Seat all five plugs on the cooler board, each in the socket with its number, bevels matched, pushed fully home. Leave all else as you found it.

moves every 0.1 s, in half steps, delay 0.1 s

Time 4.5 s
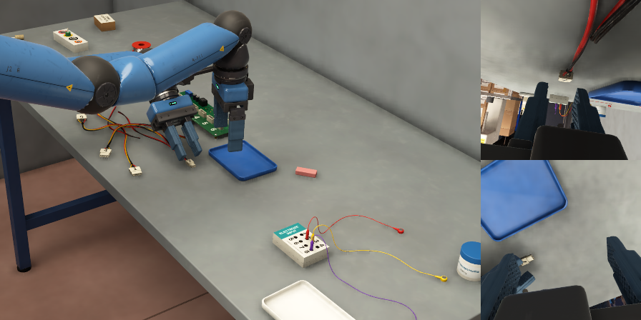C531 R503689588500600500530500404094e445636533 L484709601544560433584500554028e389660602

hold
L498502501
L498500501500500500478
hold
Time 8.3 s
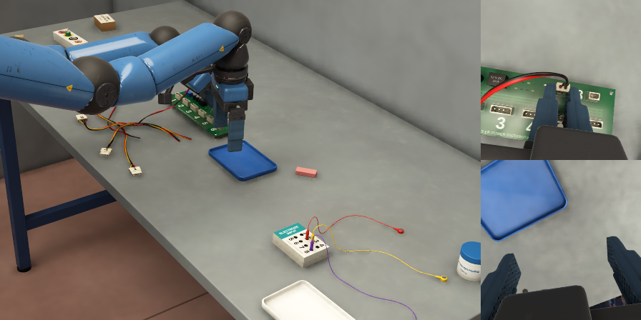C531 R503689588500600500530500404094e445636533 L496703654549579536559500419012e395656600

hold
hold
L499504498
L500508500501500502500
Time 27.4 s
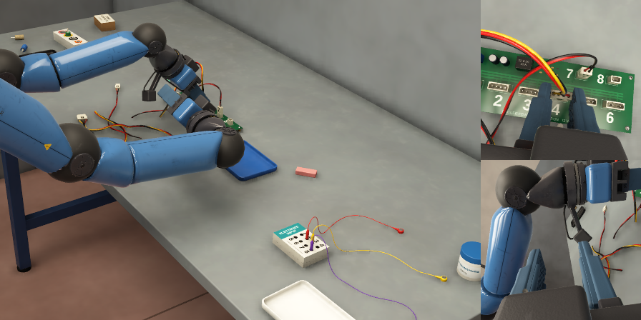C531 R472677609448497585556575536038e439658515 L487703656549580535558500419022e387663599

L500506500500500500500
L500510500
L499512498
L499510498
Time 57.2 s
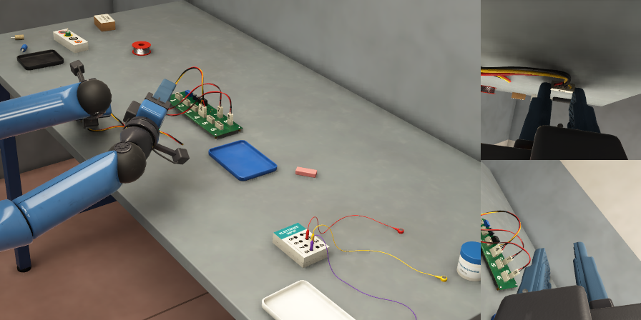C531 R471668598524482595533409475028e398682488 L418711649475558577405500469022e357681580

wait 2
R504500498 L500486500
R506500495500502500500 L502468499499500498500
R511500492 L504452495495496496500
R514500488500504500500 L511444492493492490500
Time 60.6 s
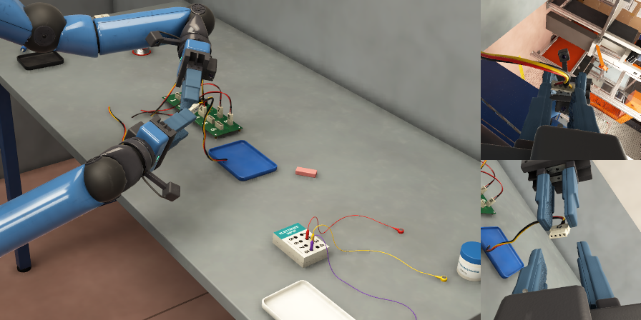C531 R484667563554496584535410474035e383684476 L485664572500535406526410466022e410637600

R506498511 L506504495493492508500
hold
R501500502
hold
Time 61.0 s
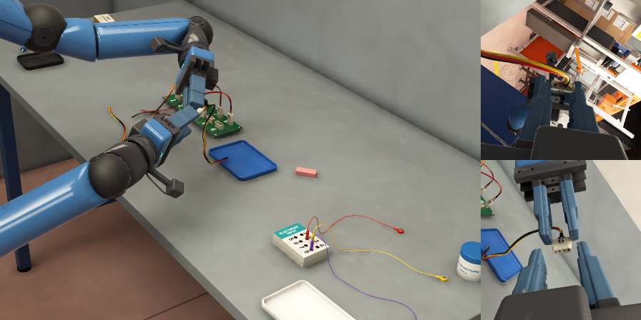C531 R485667565554496584535410474035e385684477 L487665571504528404535410475022e410638600

L500500500
hold
hold
R504498507
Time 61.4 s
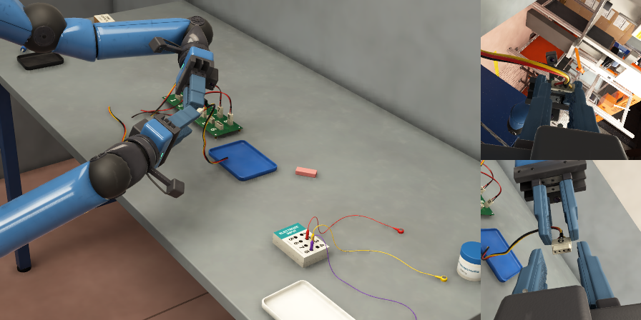C531 R485667565554496584535410474035e385684477 L487665571504529404535410475022e410638600

R507496514500502500500
R508496516500504500500
R507496514
R505498509
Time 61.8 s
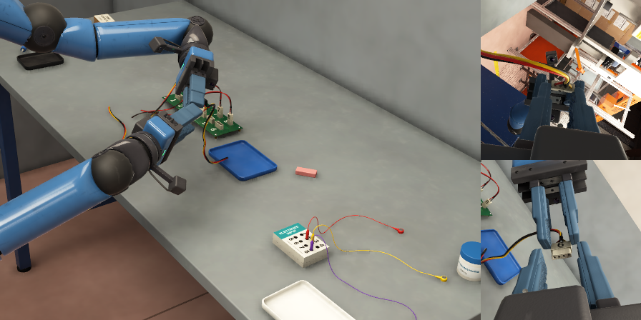C531 R487666567555496584534410474035e387684478 L487665571504529404535410474022e410638600

hold
hold
R499500498500500500465
hold
hold
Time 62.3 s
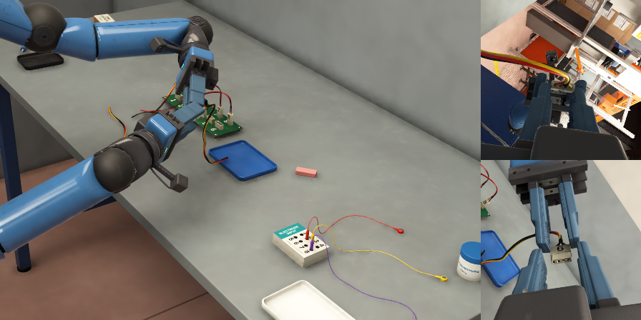C531 R487666568555496583534410473035e388684479 L487665571504529404535410474022e410638600

hold
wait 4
L500500500500500500516
hold
hold
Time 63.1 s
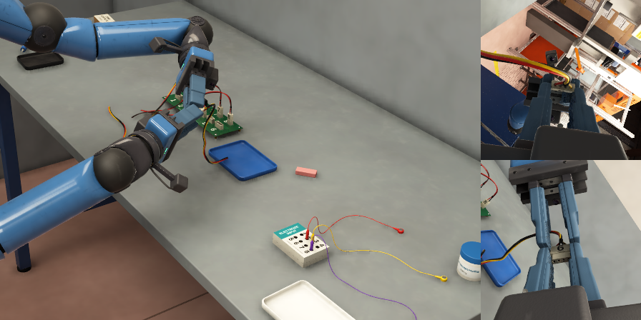C531 R487666568555497583534410474020e388684479 L487665571504529404535410475022e410638600

R498498501
hold
hold
hold
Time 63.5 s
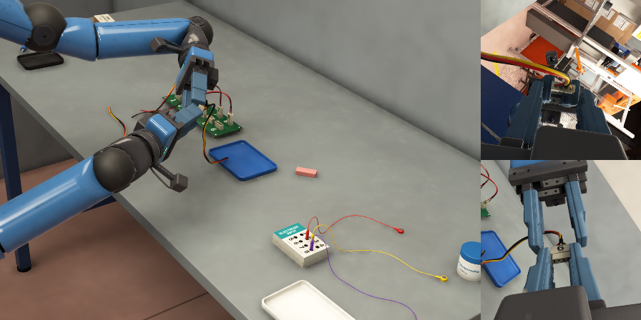C531 R487666568555496583534410474020e388684479 L487665571504529404535410475038e410638600

hold
R500500500513500520500 L502498504
R500500500535498554500 L505498509
R500500500552498577500 L505498509
R500500500555496584500
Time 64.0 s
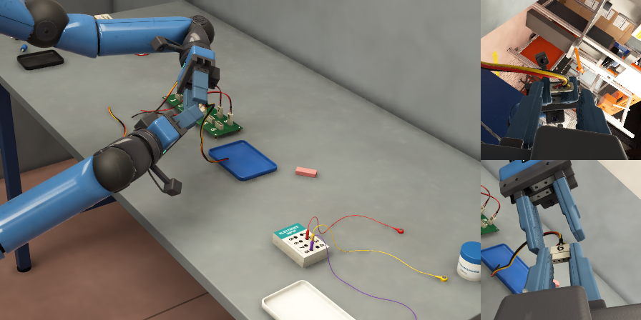C531 R487666568555496583557429459020e388684479 L487665572504528404535410475038e411635601

R500500500555496584500
R500498500555496584500
R499498498556496586500
R499498498556496586500 L500500500
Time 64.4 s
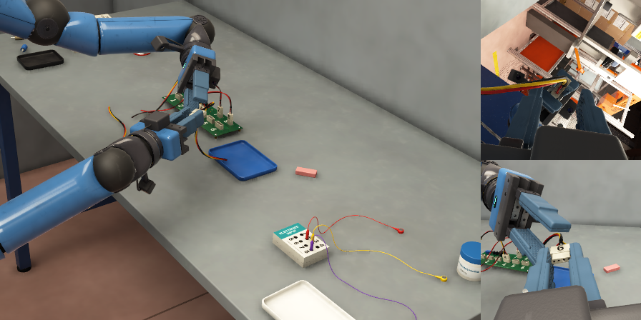C531 R487666568555497583583499445020e388684479 L487665572504529404535410475038e411634601

R500500500556496586500
R500500500555496584500
R500498500555498584500
R500498500555498584500
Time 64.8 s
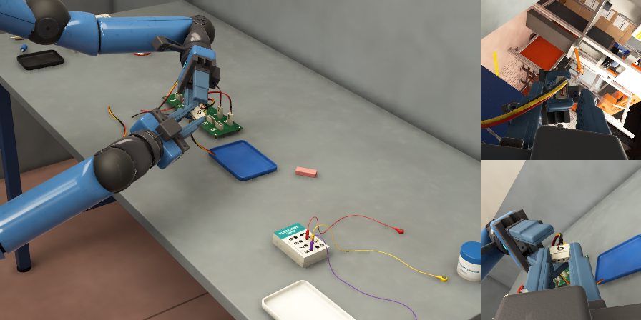C531 R488666568555497583561570462020e388684479 L488665572504529404535410475038e411634601

R498500501558496585500
R498500501558496585500
R500498500555496584500
R500498500555496584500
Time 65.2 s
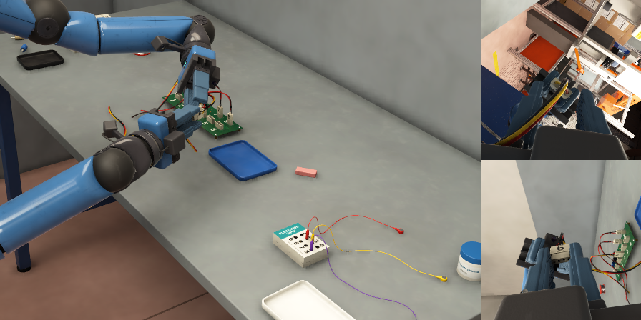C531 R487666568555496583503600502020e388684479 L488665572504529404535410475038e411634601

R499500498543498565500
R499500498521498532500
hold
hold
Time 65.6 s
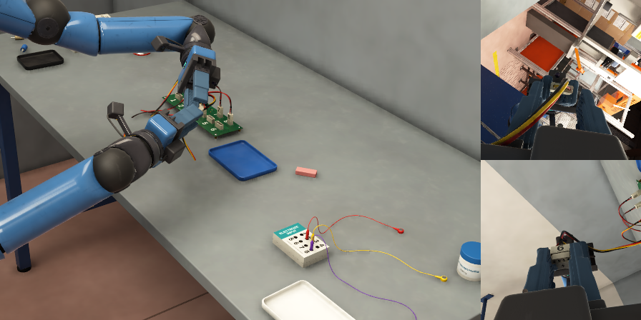C531 R487666568555496583465590527020e388684479 L488665572504529404535410475038e411634601

hold
hold
R496496505502496499500 L500498500500500500494
R491494509503492501500 L500498500500500500462
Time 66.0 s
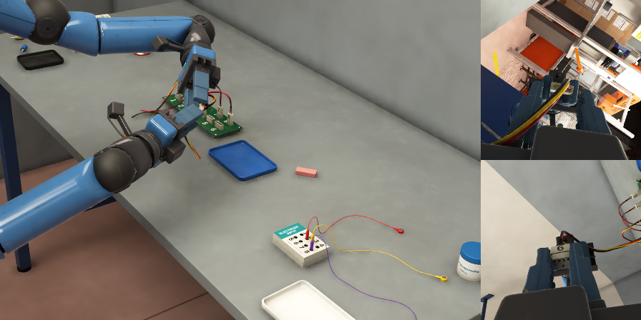C531 R487666568555496584466590527020e388684479 L488665572504529404535410475038e411634601

R493494508
hold
hold
hold
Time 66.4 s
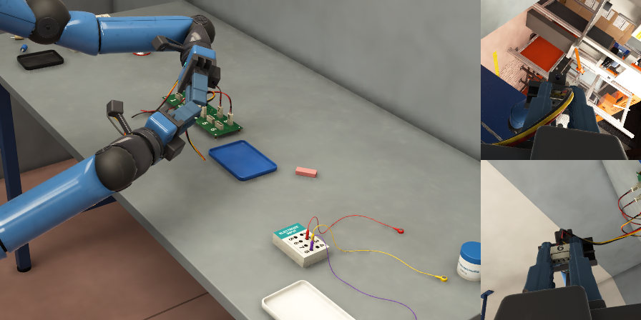C531 R486665570552496585464590526020e389684479 L488665572504529404535410475022e412634601

hold
hold
hold
R500500500500500500518
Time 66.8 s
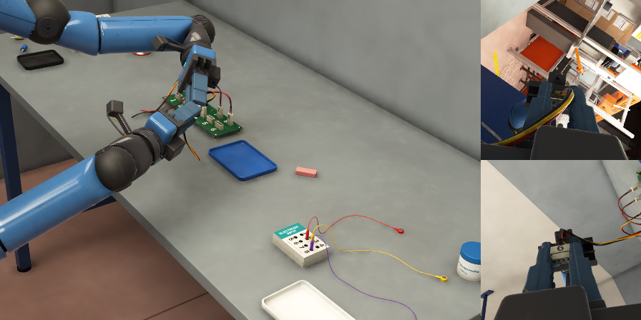C531 R486665570552496585464590526020e389684479 L488665572504529404535410474022e412634601

hold
hold
hold
hold
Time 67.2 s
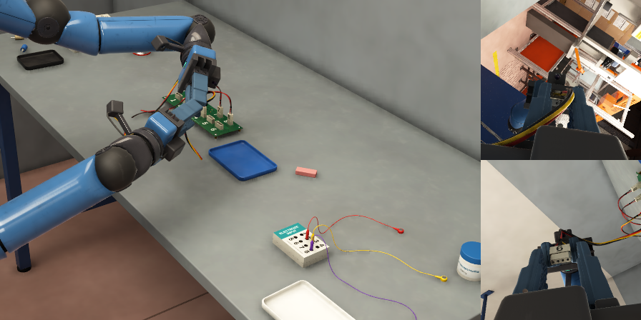C531 R486666570552496585464590526038e389684479 L488665572504529404535410475022e412634601

hold
R499500498
R494500489 L498502505506500499500
R488500481 L498506513512500498500
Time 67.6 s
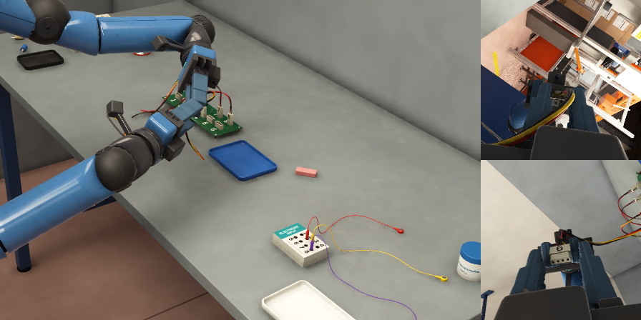C531 R486666569552496585464590526038e388684479 L488665572504529404535410474022e412634601

R481500472 L500514521526498498500
R476500463 L503522532539496497500
R478502466 L509528543548490497500
R484500474 L514532552554484496500
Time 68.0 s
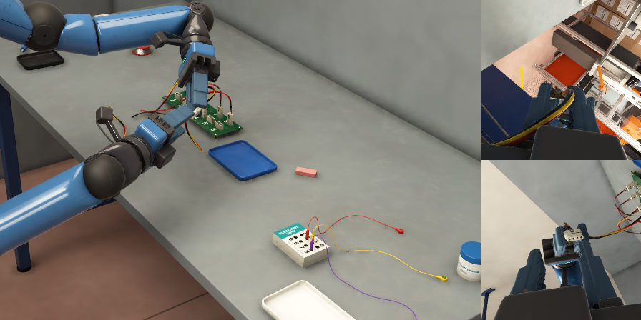C531 R482666562552496585464590526038e383684476 L488669578507551414534418454022e410638601

R491498487 L516536561555480494500
R498500496 L520536568556476491500
L519538576553474490500
L515536580553472488500
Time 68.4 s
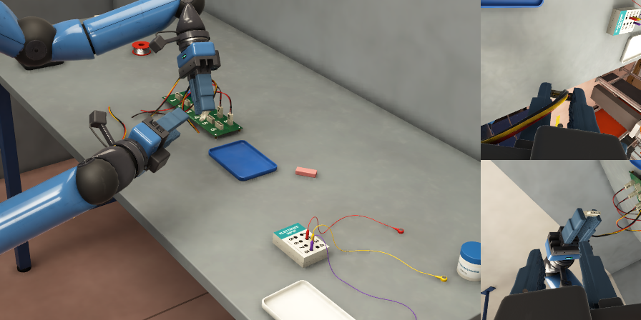C531 R480666560552496585464590526038e380683474 L492677592523580445540441430022e406645598

L512536587553472485500
L507534591552472484500
L501534597552476484500
L495532598555478485500
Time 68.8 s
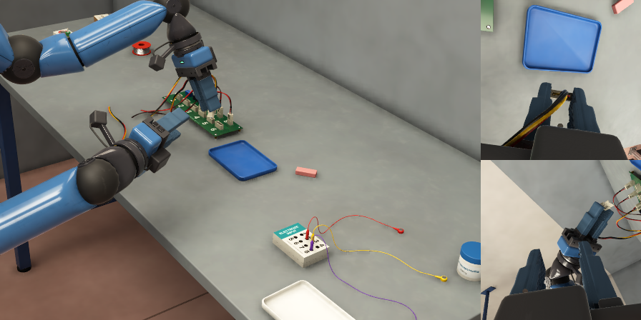C531 R480666560552496585464590526038e380683474 L494685612540591486551465421022e400653595

L493530594556482486500
L493530590554488487500
L503536575543494491500
L516542560529498496500
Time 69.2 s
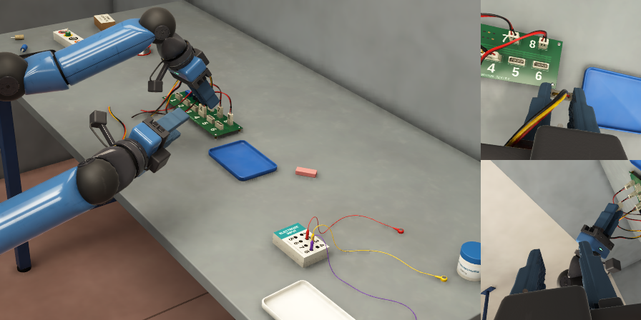C531 R480666560552496585464590526038e380683474 L493692633548583526558492419022e392661592

L522546542517498498500
L523544526
L515534512
L505522504
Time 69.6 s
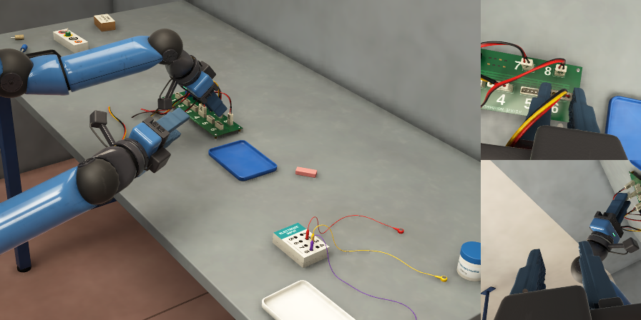C531 R481666560552496585464590526038e380683474 L498701641549579536559500419022e393660593

L500510500
hold
hold
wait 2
L499504498
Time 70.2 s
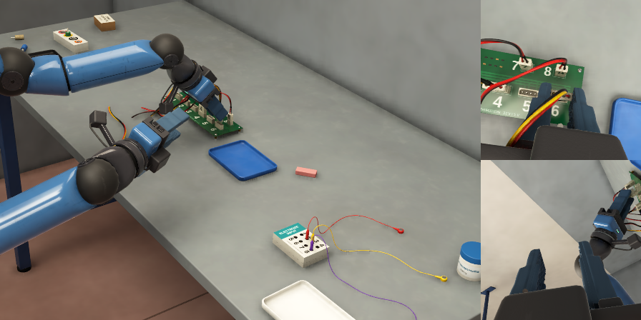C531 R480666560552496585464590526038e380683474 L498703641549579536559500419022e394659594

L499506498
L499508498
L500506500
L498510501
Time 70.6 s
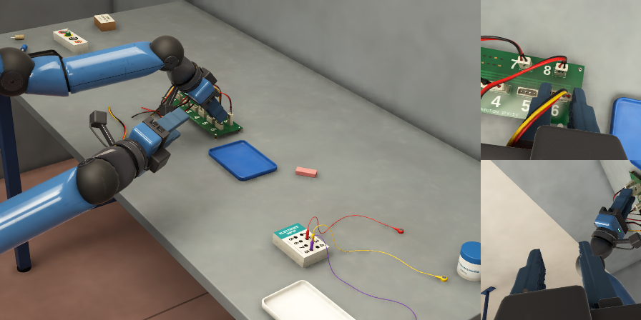C531 R480666560552496585464590526038e380683474 L498704641549579536559500419022e394659593

L497512499
L499512498
hold
hold
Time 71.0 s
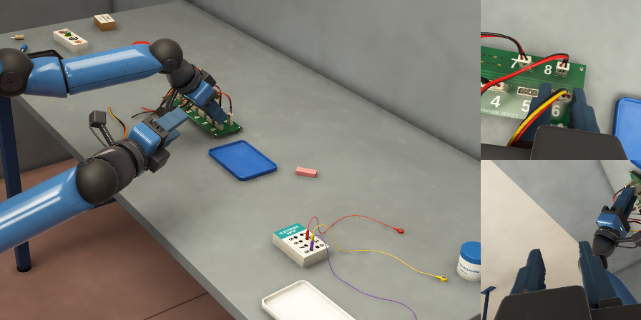C531 R480666560552496585465590526038e380683474 L498705641550579536559500419022e394659593

L499522498497502504500
L499534498497502506500
L499542498495500507500
R504502503500500500500 L496550497493500508500
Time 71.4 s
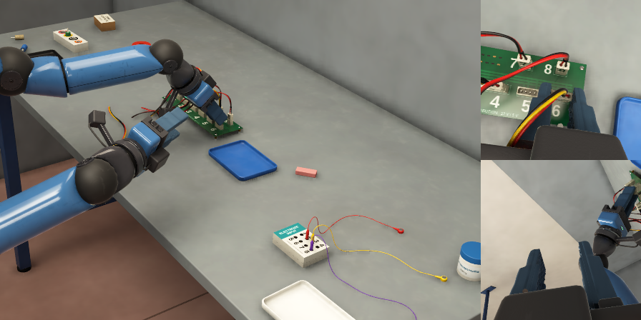C531 R480666560552495585465590527038e380683474 L498706641550579536558500419022e394659594

L496550497
hold
hold
L496540497
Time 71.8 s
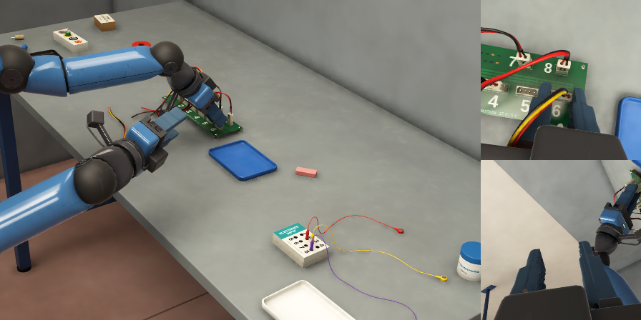C531 R480665560552495585465590527038e380683474 L498707641549579536559500419022e395658594

L499524498496500505500
L500508500499500503500
L502500499500500500500
L502496499
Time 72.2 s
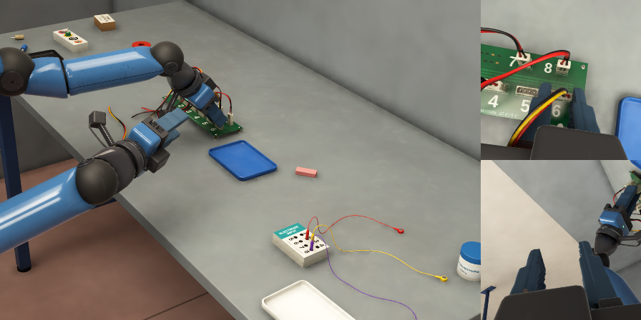C531 R480666560552495585465590527038e380684474 L498707641549579536559500419022e394659594

L502498499
R499500498 L502500499
L502502499
hold
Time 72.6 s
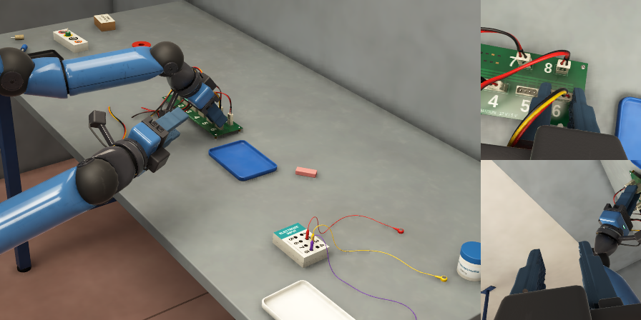C531 R480666560552495585465590527038e380683474 L498707641549579536559500419022e394659593

hold
L502500499500500500510
L502498499500500500506
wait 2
L499492498
L498486496
L492468493
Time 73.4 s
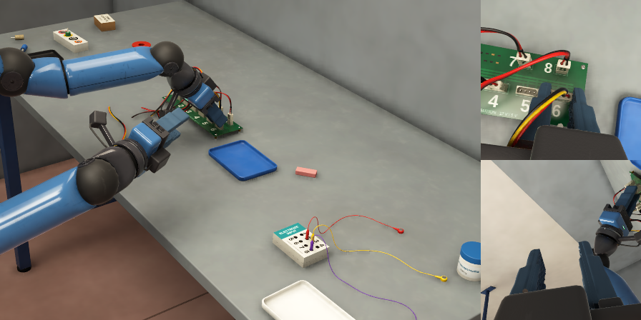C531 R480666560552495585465590527038e380683474 L498707641549579536559500419022e394659593

L485448488
L472440481
L471442479
R501500502 L478454484
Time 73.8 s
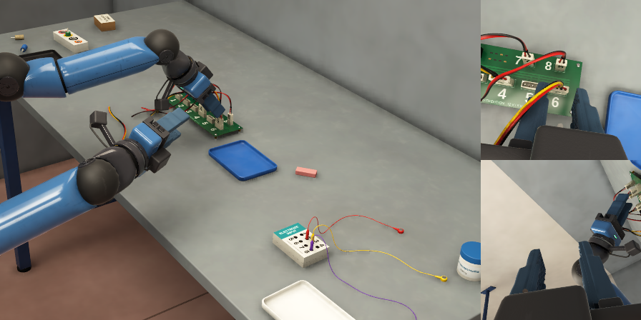C531 R480666560552495585465590527038e380683474 L495698639550579536559500419028e391662592

L486472491
L494486497
hold
hold
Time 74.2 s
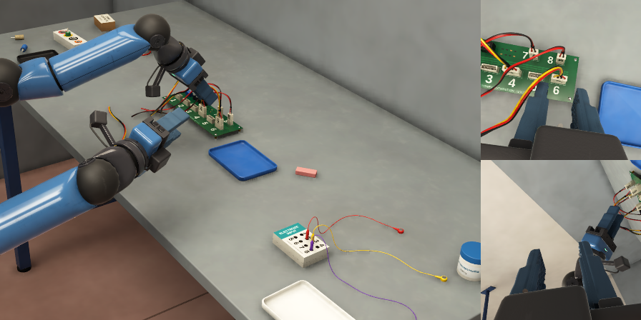C531 R481666560552495585465590527038e380683474 L492690637549579536559500419028e389664591

hold
hold
L495498496493496499510
L490496489483490498500
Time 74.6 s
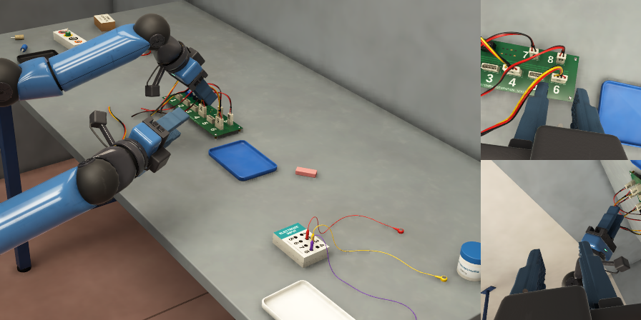C531 R480666560552495585465590527038e380683474 L492690636549579536559500419028e389664591

L484494482470482495500
L477494474461476494500
L472494465452472496500
L470494459449470497500
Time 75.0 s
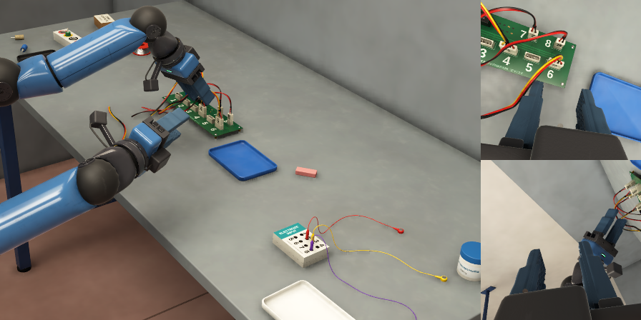C531 R480666560552495585465590527038e380683474 L488689632548584525568482429038e388664592

L466496457446472501500
L464500453446472504500
L462504450445472506500
L460506449446474508500
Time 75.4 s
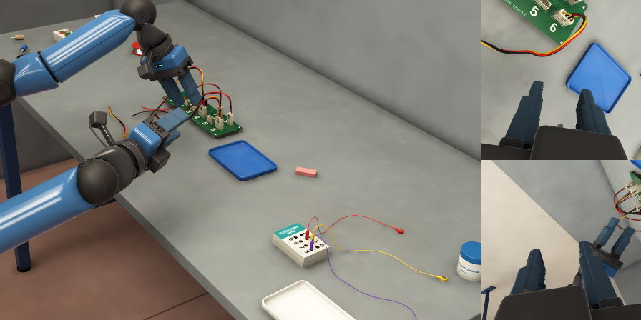C531 R480666560552495585465590527038e380683474 L481689623545589500581459459038e386666594

L457508448446476513500
L455512449445476515500
L455516449446476517500
L455518449447478519500
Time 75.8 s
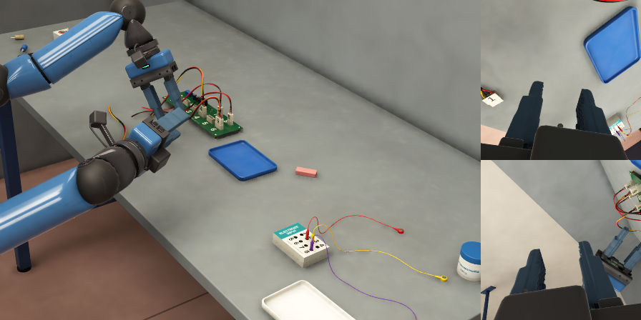C531 R480666560552495585465590527038e380683474 L471691611540587472590457494038e381668595

L453522450448478521500
L454524452446480522500
L457526457449480523500
L462530461453480522500
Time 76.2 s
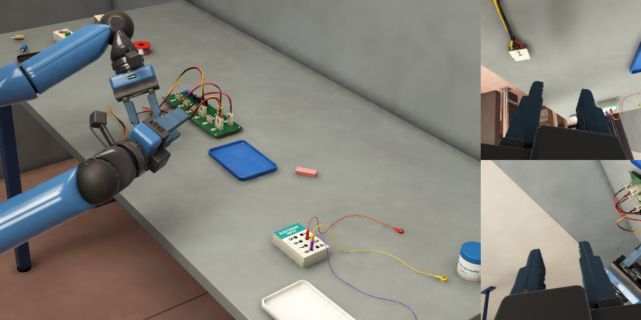C531 R480666560552495585465590527038e380683474 L461695600535575444594475525038e374672595

L471536470462484518500
L480542479473490512500
L487538489486494507500
L495528496
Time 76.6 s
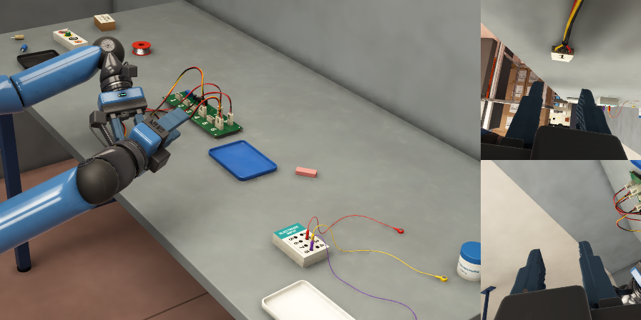C531 R480666560552495585465590527038e380683474 L454703593533561428592498540038e368675593

L500514500
L500504500
hold
hold
L500508500500500500494
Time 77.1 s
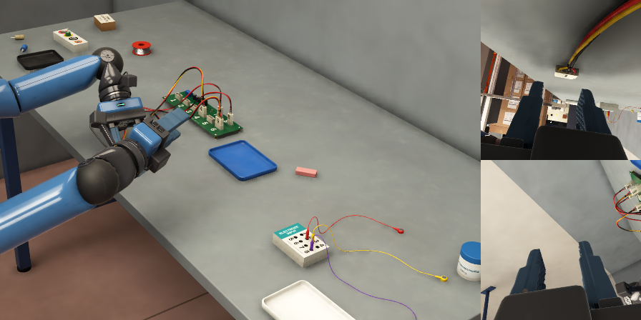C531 R480666560552495585465590527038e380683474 L454707593533560427591500541038e367676593

L501516502
L501520502
L501518502
hold
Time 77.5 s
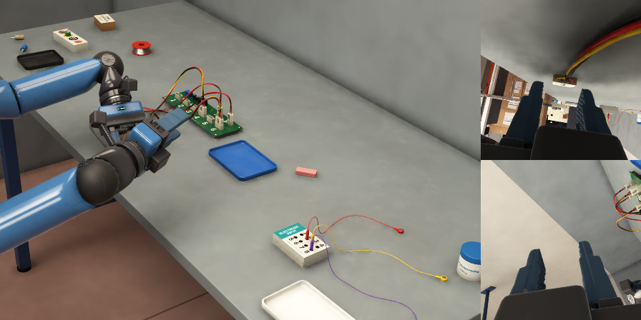C531 R480666560552495585465590527038e380683474 L454710593533560427591500541038e367676593

L500502500
L500500500500500500468
hold
hold
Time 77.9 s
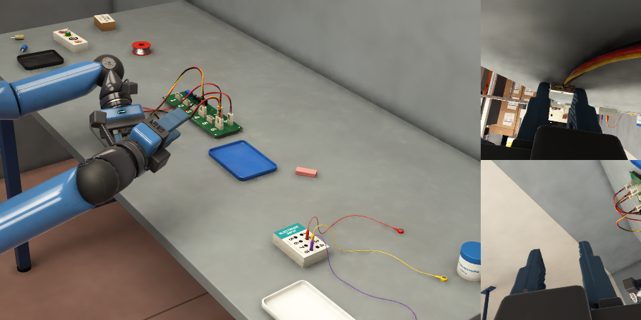C531 R480666560552495585465590527038e380683474 L454712593533560427591500541023e367675593

hold
hold
hold
L500484500
L501466502
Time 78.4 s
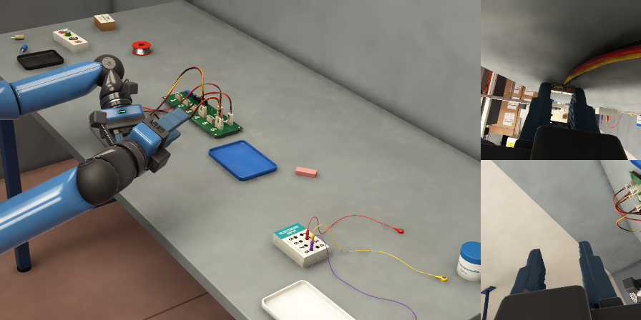C531 R480666560552495585465590527038e380683474 L454711593533560427591500541022e367675593

L504448507506502495500
L508436519512506489500
L512436539525510483500
L517444559535514477500
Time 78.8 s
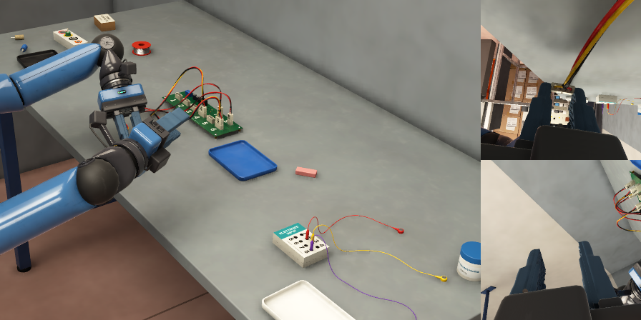C531 R480666560552495585465590527038e380683474 L455699597534564431592491538022e368675594

L520454573544516472500
L523462583549516469500
L521466588552518470500
L518470590555518471500
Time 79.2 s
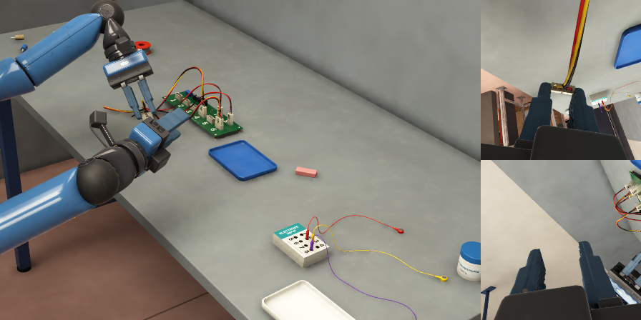C531 R480666560552495585465590527038e380683474 L460689613542576451590461518022e373672599

L514476592555518476500
L514484595557518479500
L510490596557520484500
L506496597557522488500
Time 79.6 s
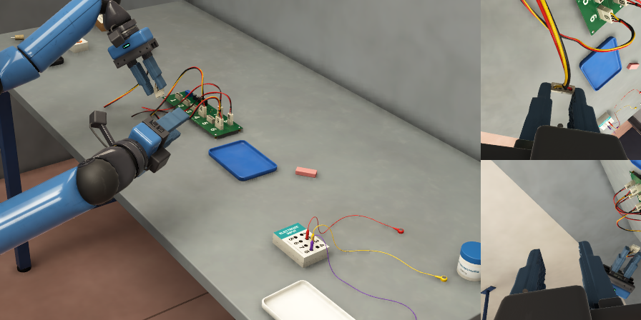C531 R480666560552495585465590527038e380683474 L463685634552583478582445484022e375669603

L501504597560522493500
L497510597560522498500
L493516594559524501500
L488522590557524506500
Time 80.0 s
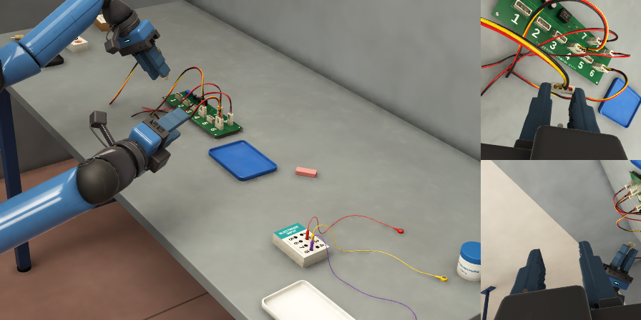C531 R480666560552495585465590527038e380683474 L464686656554584506573457447022e375668605

L486530584556524511500
L486536580552524513500
L498544569541520513500
L512548557528514510500
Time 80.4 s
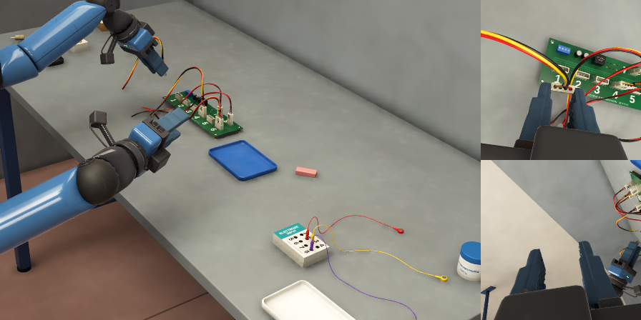C531 R480666560552495585465590527038e380683474 L461692675551581530562489423022e374668606

L521550541516508505500
L525548525
L517536511503500501500
L507522501500500500500
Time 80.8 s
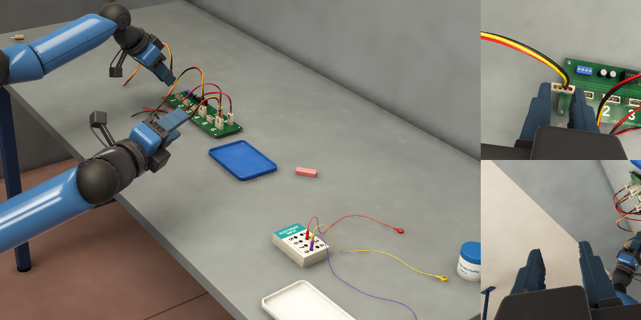C531 R481666560552495585465590527038e380683474 L466703683549579535558500419022e377665610

L501512497
hold
hold
hold
hold
